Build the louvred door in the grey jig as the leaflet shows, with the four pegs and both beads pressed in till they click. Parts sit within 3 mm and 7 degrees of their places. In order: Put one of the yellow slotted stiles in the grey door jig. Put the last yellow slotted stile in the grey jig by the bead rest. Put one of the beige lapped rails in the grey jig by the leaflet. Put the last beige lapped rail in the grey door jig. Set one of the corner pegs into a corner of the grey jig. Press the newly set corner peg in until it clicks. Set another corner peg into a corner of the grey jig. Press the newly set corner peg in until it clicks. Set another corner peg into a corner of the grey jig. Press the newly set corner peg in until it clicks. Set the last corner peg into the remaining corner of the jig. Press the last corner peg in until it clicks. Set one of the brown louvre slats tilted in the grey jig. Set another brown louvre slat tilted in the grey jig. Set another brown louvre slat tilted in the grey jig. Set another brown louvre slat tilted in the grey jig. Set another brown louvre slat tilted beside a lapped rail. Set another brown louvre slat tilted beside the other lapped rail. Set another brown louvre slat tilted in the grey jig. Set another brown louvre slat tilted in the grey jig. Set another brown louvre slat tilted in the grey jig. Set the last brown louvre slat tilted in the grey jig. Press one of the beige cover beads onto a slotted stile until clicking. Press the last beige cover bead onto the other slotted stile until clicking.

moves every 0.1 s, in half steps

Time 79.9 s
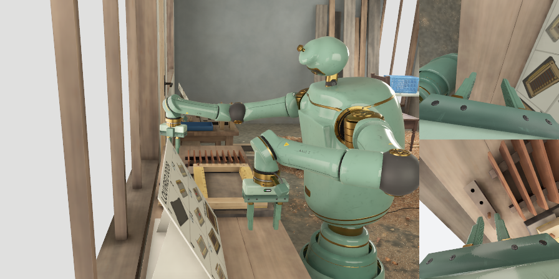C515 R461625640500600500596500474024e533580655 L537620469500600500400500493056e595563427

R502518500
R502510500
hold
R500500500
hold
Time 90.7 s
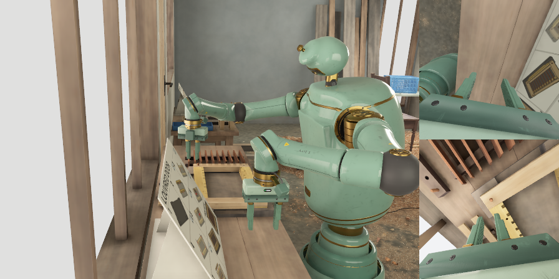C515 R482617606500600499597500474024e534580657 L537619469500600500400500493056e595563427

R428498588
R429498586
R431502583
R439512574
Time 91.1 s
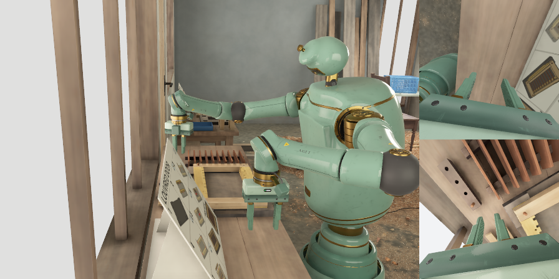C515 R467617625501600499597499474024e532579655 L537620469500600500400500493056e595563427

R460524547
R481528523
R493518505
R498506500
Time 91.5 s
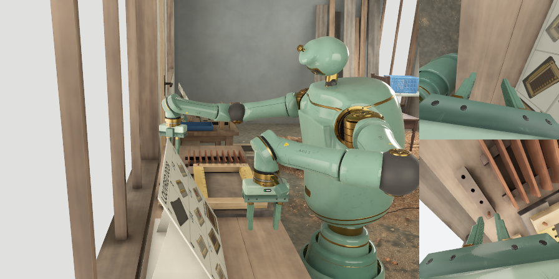C515 R462623632500600499597499474024e531580652 L537620469500600500400500493056e595563427

R500500498502500502500
hold
hold
R500498500
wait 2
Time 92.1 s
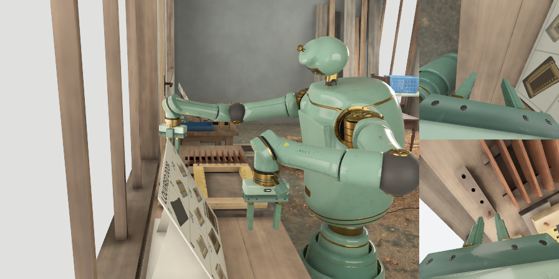C515 R462623632499600500597501474024e532580652 L537620469500600500400500493056e595563427

R502508500
R502518500
R500522502
R500520500
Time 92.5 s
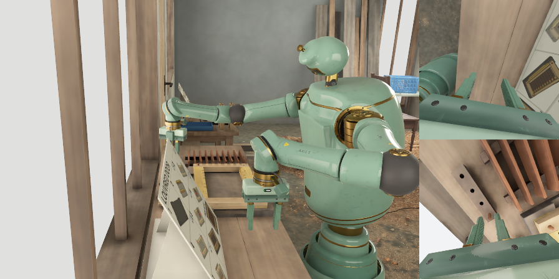C515 R462626632499600500597500474024e532581652 L537620469500600500400500493056e595563427

R502512500
hold
hold
hold
R500498500500500500476
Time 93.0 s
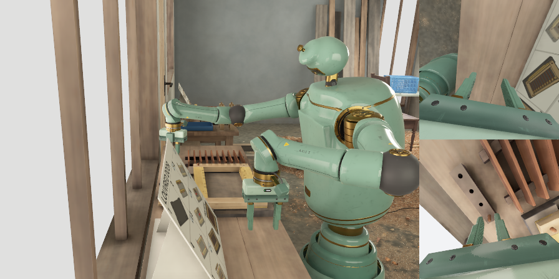C515 R462628632499600500597500474023e532582652 L537620469500600500400500493056e595563427

hold
hold
R500500500
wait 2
R500484500
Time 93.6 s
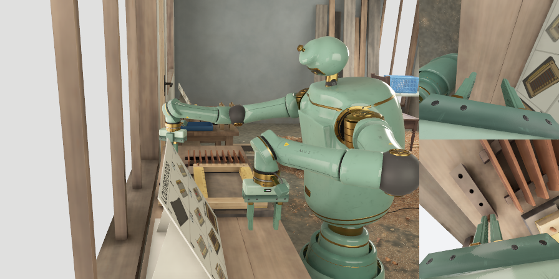C515 R462627632500600500597500474007e532582652 L537620469500600500400500493056e595563427

R500468500
R504446501
R511436498
R538440491
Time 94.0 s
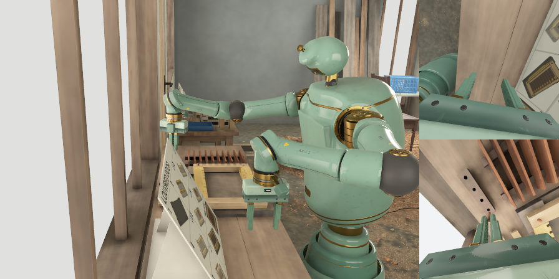C515 R463616632499600500597501474007e532578654 L537620469500600500400500493056e595563427

R568458483
R591478481
R602492479
R608500476
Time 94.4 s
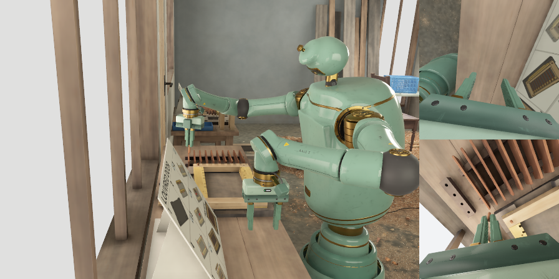C515 R482611627497600500596503474007e539577668 L537620469500600500400500493056e595563427

R609502474
R608500476
R608500476e531494539
R606500476499500496500e529494532
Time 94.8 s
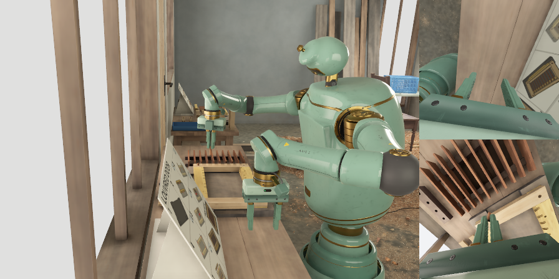C515 R504611622497600500596503474007e547576678 L537620469500600500400500493056e595563427

R606500476e525490527
R606498476e522488523
R606502476
R598510478
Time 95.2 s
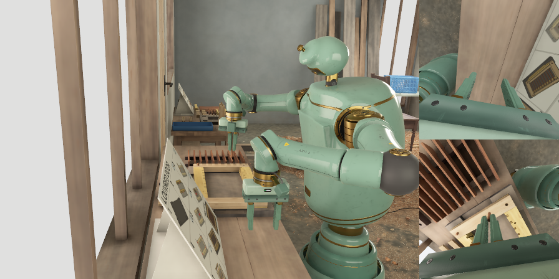C515 R526612617498600500596502474007e552574683 L537620469500600500400500493056e595563427

R587516480
R558524487
R528528493
R509520498
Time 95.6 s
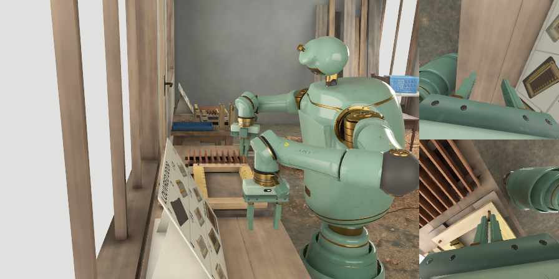C515 R536617614499600500597501474007e554575685 L537620469500600500400500493056e595563427

hold
hold
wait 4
R500500502498500502500
R500500502495500505500
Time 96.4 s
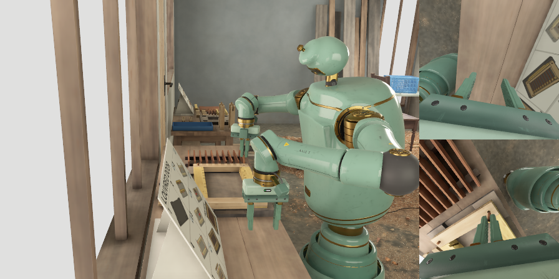C515 R536617614498600499596501474007e555576685 L537620469500600500400500493056e595563427

R500506502495500503500
R500512500
R500512500
R500510500
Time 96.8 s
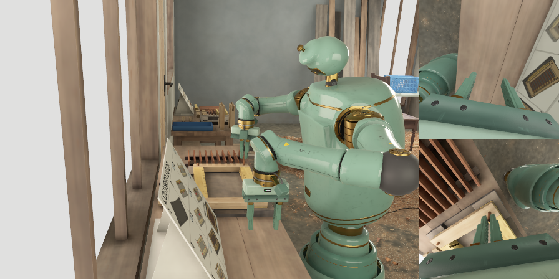C515 R536619615497600497596502474007e556578686 L537620469500600500400500493056e595563427

R502506500
hold
hold
R500500500
hold
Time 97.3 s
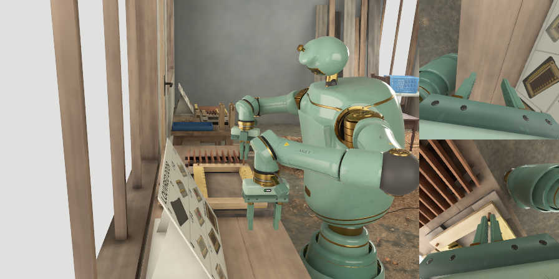C515 R536620615497600497596502474007e557578686 L537620469500600500400500493056e595563427

R500508500
R502516500
R502522500e506522499
R500520500
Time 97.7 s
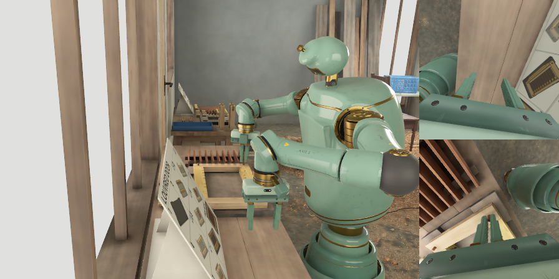C515 R536624615497600497596502474007e557581686 L537620469500600500400500493056e595563427

R500512500
R500506500500500500514
R500504500500500500506
R500498500
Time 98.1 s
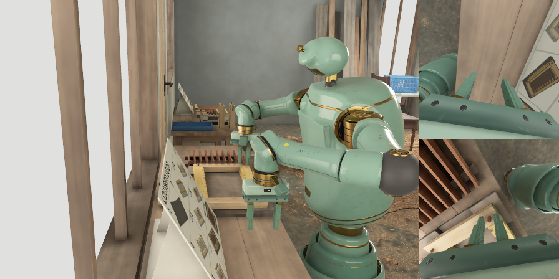C515 R536625614497600497596502474021e558582686 L537620469500600500400500493056e595563427

R500486500
R500476498
R500482498
R502492500
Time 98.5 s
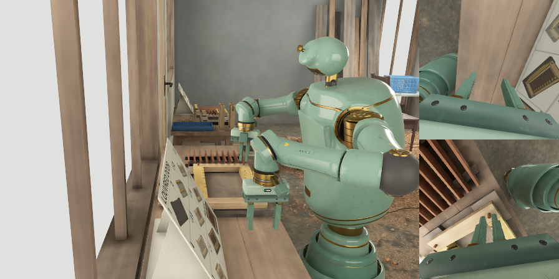C515 R536622614497600497596502474013e557580685 L537620469500600500400500493056e595563427

hold
hold
R500500500500500500487
hold
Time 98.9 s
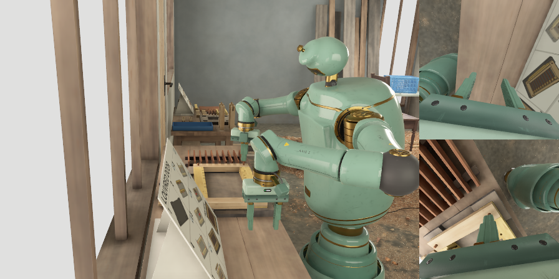C515 R536622614497600497596502474000e557580686 L537620469500600500400500493056e595563427

hold
R502504500
R502510500
R500514500
R500516500
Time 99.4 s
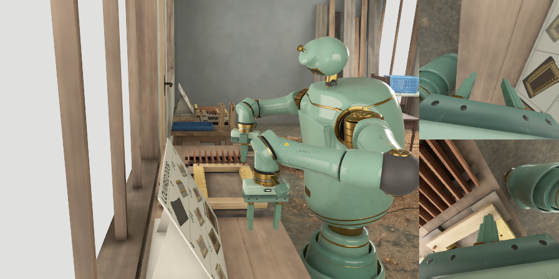C515 R536623614497600497596502474000e557581686 L537619469500600500400500493056e595563427

R502520500
R502522500
R500518500
hold
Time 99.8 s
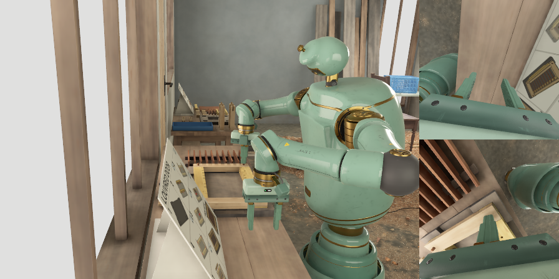C515 R536624614496600497596503474000e557582686 L537620469500600500400500493056e595563427

hold
R502502502
R503488507500498500500
R502470533500492500500
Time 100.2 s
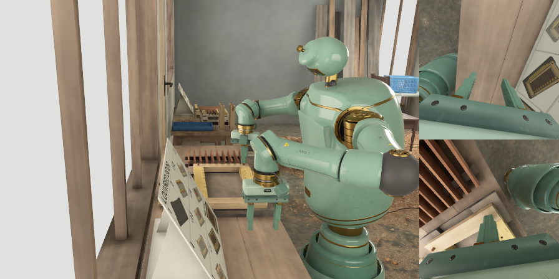C515 R536624615497600497597502474000e558581686 L537620469500600500400500493056e595564427

R502462565502486500518
R502474594502480498500
R503492613502474498500
R503500621502474498500
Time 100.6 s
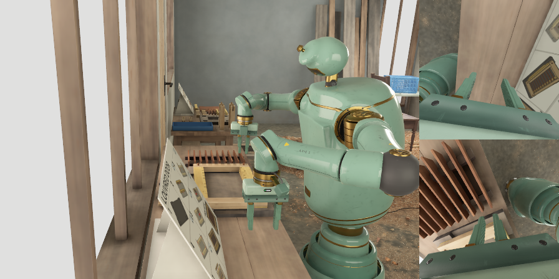C515 R536618633498600498599502488018e575572697 L537620469500600500400500493056e595563427

R501504620504474501500
R502512608504474501500
R501520592504478501500
R499526557502488500500
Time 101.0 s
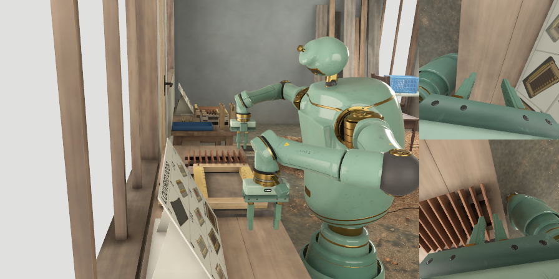C515 R537621657498600500600502506018e594559703 L537619469500600500400500493056e595563427

R500526522500494500500
R501518504
hold
hold
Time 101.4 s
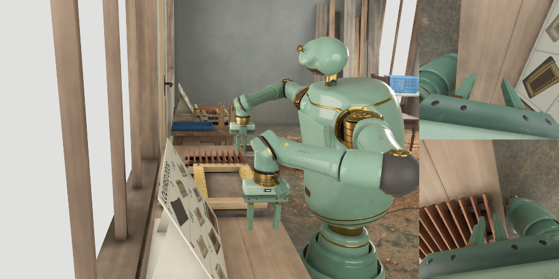C515 R537625660498600500600502509018e596558703 L537620469500600500400500493056e595563427

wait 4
R500500500
hold
hold
R500510500
R500520500
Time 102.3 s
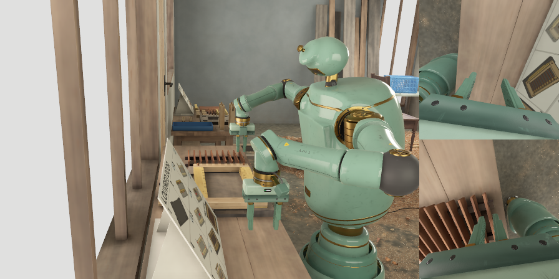C515 R536627660498600500600502509018e595558703 L537619469500600500400500493056e595563427

R500524500
R500522502
hold
R502504500
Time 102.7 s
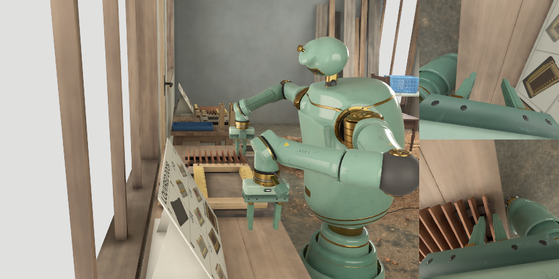C515 R536631660498600500600502509018e594559703 L537620469500600500400500493056e595563427

hold
hold
R500498500502500500482
hold
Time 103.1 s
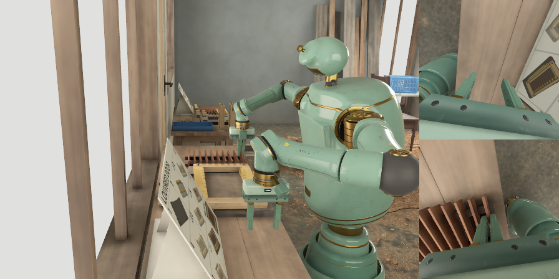C515 R536631660498600501600502508005e594559703 L537620469500600500400500493056e595563427

R500498500500500500500
R500500500
hold
hold
R500484500
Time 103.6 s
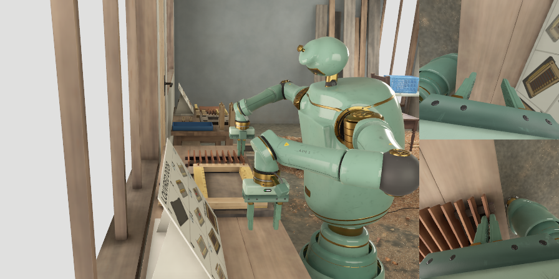C515 R536631660498600500600502508005e594559703 L537620469500600500400500493056e595563427

R501466496500502500500
R497448483497510495500
R497442465494522491500
R492456444489534486500
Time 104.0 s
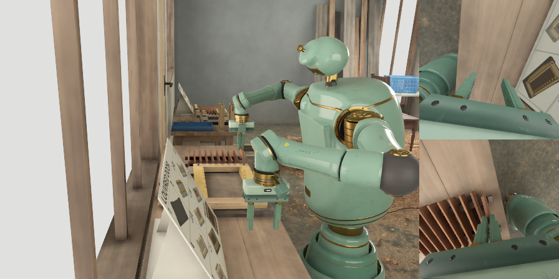C515 R536621656501600498600499500005e593560703 L537619469500600500400500493056e595563427

R489476429485544481500
R487488418483550481500
R486492416481552480500
R486492414481552480500
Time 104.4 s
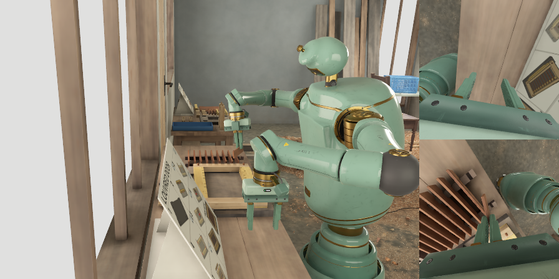C515 R533617640512598483593483467005e579570699 L537620469500600500400500493056e595563427

R486492414481552480500
R484494413481552480500
R484492415481552480500
R484492415481552480500
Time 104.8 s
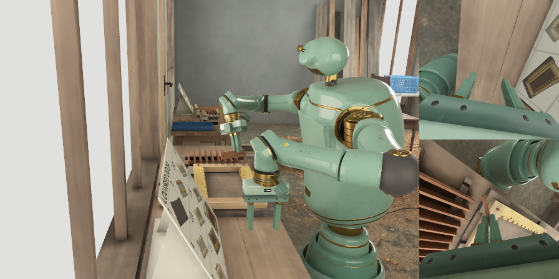C515 R530616621517592465570464439005e569577694 L537620469500600500400500493056e595563427

R482492413481552480500
R482492415481552480500
R482492415481552482500
R480496415481552482500
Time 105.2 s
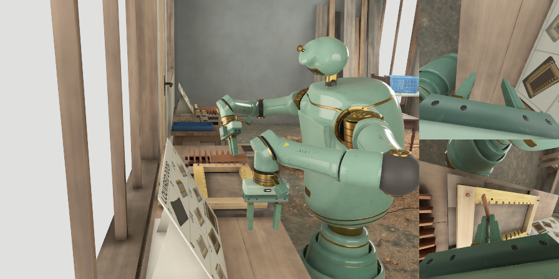C515 R526614603514584447537446424005e562582689 L537620469500600500400500493056e595563427

R482500415483548482500
R486512424486538487500
R492524437489526492500
R498528455494514497500
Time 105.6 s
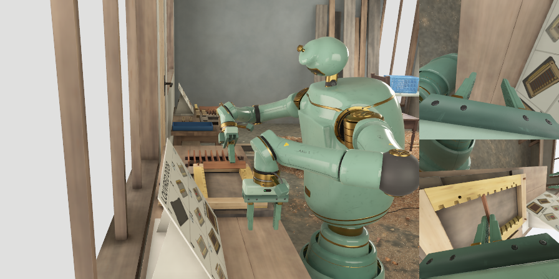C515 R522616586506577436509436424005e557588683 L537620469500600500400500493056e595563427

R501526472
R500516488
R500506498
hold
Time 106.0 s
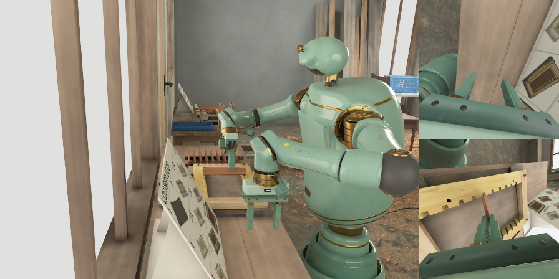C515 R522620582505576436507435424005e556591680 L537620469500600500400500493056e595563427

hold
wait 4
R501506496
R502512490
R502514488
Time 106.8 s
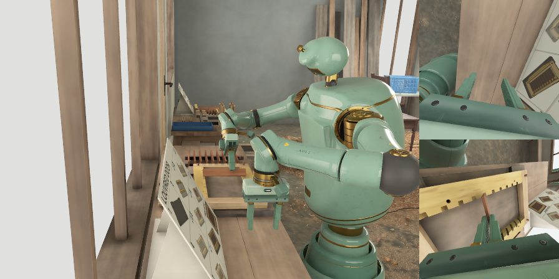C515 R522621581505576436507435424005e556592680 L537620469500600500400500493056e595563427

R502514488
R501518484
R502524480
R502524478
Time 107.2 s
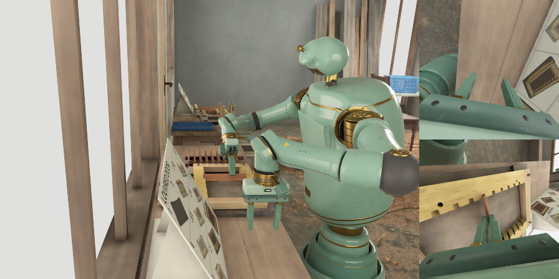C515 R523626578505576436507435424005e555595677 L537620469500600500400500493056e595563427

R501522482
R500512488
R501504496
hold
hold
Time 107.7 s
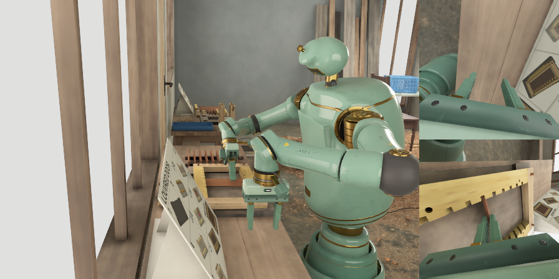C515 R523629575505576436507435424005e554597675 L537620469500600500400500493056e595563427

R500498500500500500515
R500498500500500500508
hold
hold
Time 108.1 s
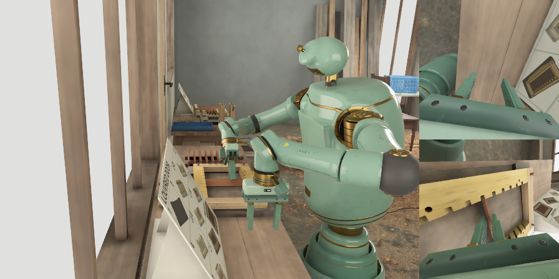C515 R523629575505576436507435424013e554597675 L537620469500600500400500493056e595563427

R501492506
R501482516
R501472539501492504500
R504466566506478509500
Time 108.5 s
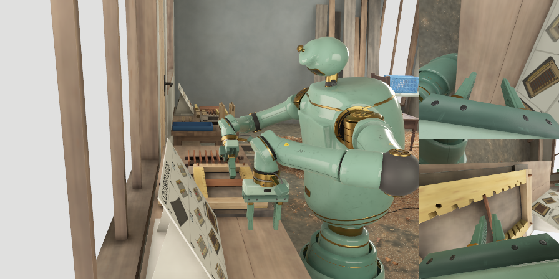C515 R523625579505577436509436424013e555594678 L537620469500600500400500493056e595563427

R508470587512466512505
R511480594515456517500
R513490594517450519500
R513496594519446520500
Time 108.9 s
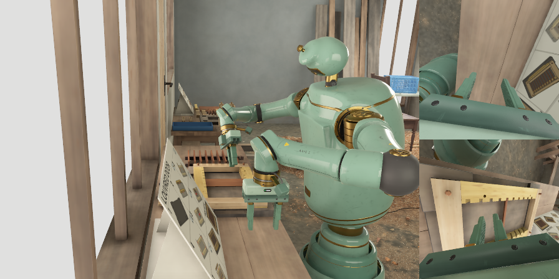C515 R525621598513584447539447425018e560585687 L537620469500600500400500493056e595563427

R512498596519446520500
R510498596519446520500
R510498596519446520500
R510498596521448520500
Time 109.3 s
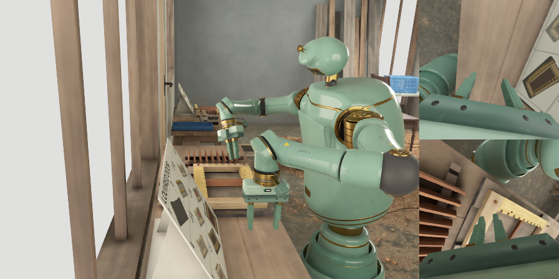C515 R527621619516592465573465441018e567578692 L537620469500600500400500493056e595563427

R508498595521448520500
R508496595519446520500
R508496595519446520500
R508498595519446520500
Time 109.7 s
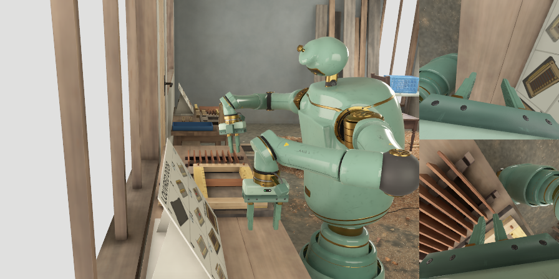C515 R529620639511598483594484470018e576572698 L537620469500600500400500493056e595563427

R507502593519448520500
R505506589519450520500
R503516570515460517500
R502526541508478510500
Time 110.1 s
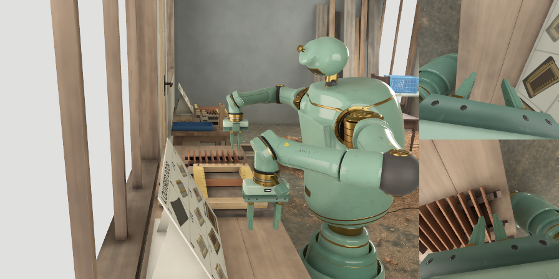C515 R530622657500600498600500504018e588564702 L537619469500600500400500493056e595563427

R501524516503490505500
R501512504
R502502500502500500500
hold
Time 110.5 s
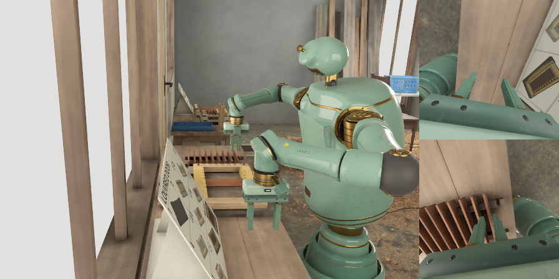C515 R530625659498600500600502508018e590563702 L537620469500600500400500493056e595563427

hold
hold
R500510500
R502520502
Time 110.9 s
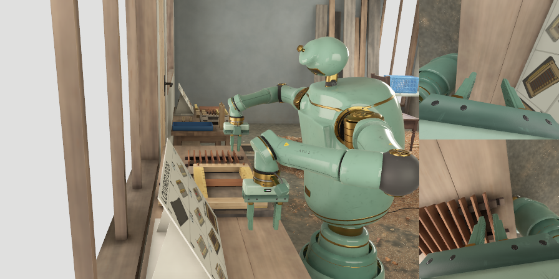C515 R530626659498600500600502508018e589563702 L537619469500600500400500493056e595563427

R502524502
R500520500
R500512498
hold
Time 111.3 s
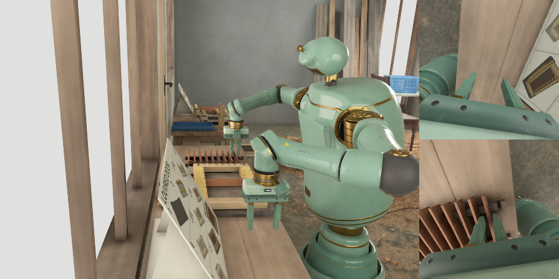C515 R530630659499600500600501508018e589564702 L537620469500600500400500493056e595563427

hold
hold
R502500500500500500482
hold
hold
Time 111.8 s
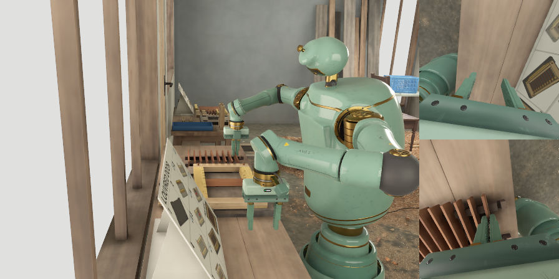C515 R530630659499600500600501508005e589564702 L537620469500600500400500493056e595563427

R500498500
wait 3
R500484500
R500468498498502500500
R499452484495512495500
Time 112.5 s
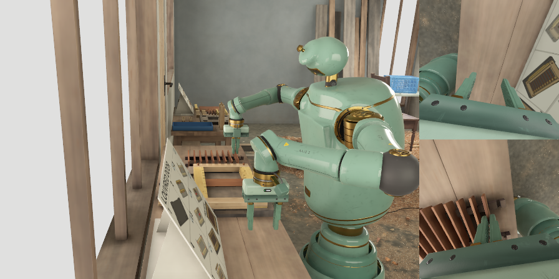C515 R530627659499600500600501508005e590564702 L537620469500600500400500493056e595563427

R499446465492524490500
R496458446489536486500
R496476434485546481500
R494486427484550479500
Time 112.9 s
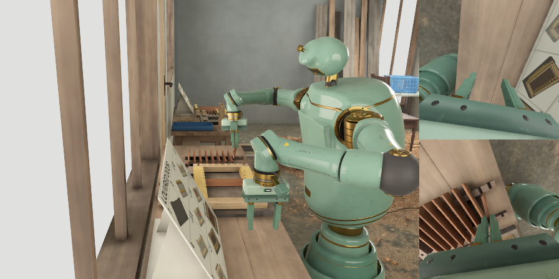C515 R529619649507599491598491483005e582568700 L537620469500600500400500493056e595563427

R494490426481550480500
R492492425481550480500
R492492425481550480500
R492492423483550481500
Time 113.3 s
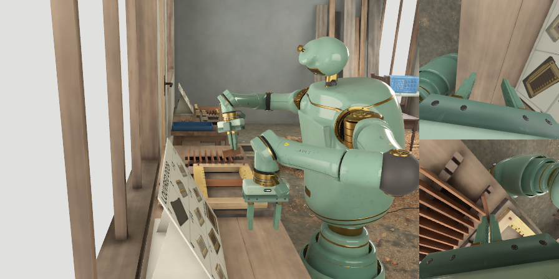C515 R527617633516595473583473451005e573574696 L537620469500600500400500493056e595563427

R490492423483552481500
R490492425481552480500
R490492425481552482500
R490492425481552482500
